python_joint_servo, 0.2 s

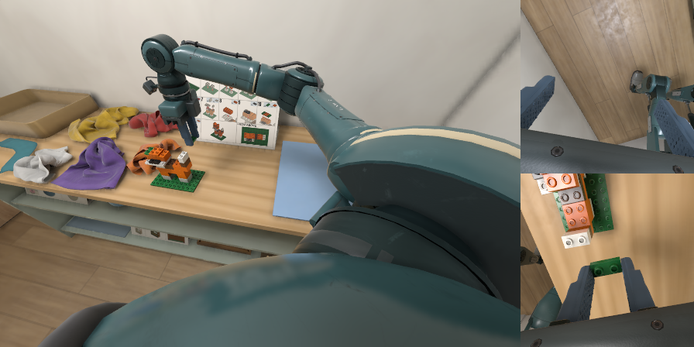R joints 89 36 -76 79 86 -103 6, 540 -210 165, -1 -1 -100, 61 -80 0, 31. L joints 19 103 -6 108 106 -99 16, 336 469 225, 0 0 -100, 0 -100 0, 110. Torso joints 355. Base. Head -44 46. Camera 87 -56 464, 50 -48 -72, -69 -72 0
right.servo_j([1.548, 0.623, -1.329, 1.382, 1.509, -1.801, 0.100])
right.gripper.move(0.031)
left.servo_j([0.336, 1.797, -0.102, 1.877, 1.849, -1.732, 0.279])
left.gripper.move(0.110)
torso.move(0.355)
base.move(0.000, 0.000, 0.000)
head.move(-0.767, 0.806)

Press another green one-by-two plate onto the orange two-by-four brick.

right.servo_j([1.560, 0.454, -1.339, 1.197, 1.473, -1.780, 0.100])
right.gripper.move(0.000)
left.servo_j([0.337, 1.796, -0.103, 1.877, 1.849, -1.732, 0.278])
head.move(-0.765, 0.806)
